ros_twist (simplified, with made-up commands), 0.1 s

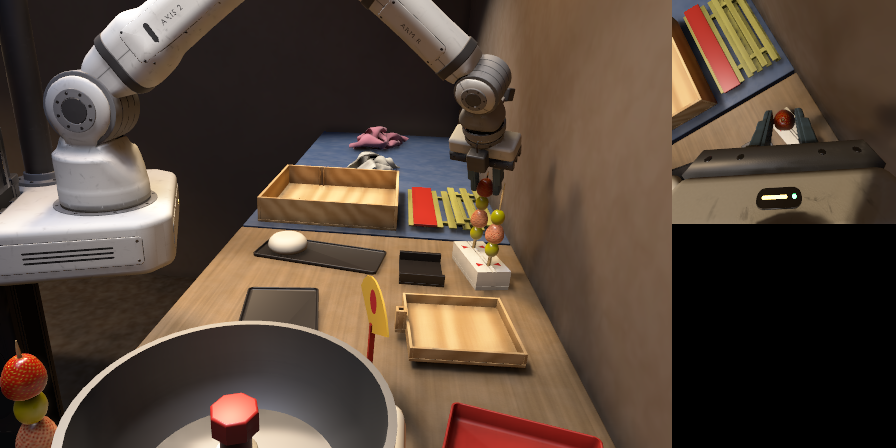R 730 -108 160, 38 39 -84, 68 -74 -3, 31. Camera 222 -904 411, 25 90 -35, 97 -26 3

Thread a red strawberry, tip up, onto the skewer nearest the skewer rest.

twist: {linear: {x: -0.021, y: 0.003, z: -0.001}, angular: {x: -0.02, y: -0.09, z: 0.00}}
gripper: {position: 0.029}
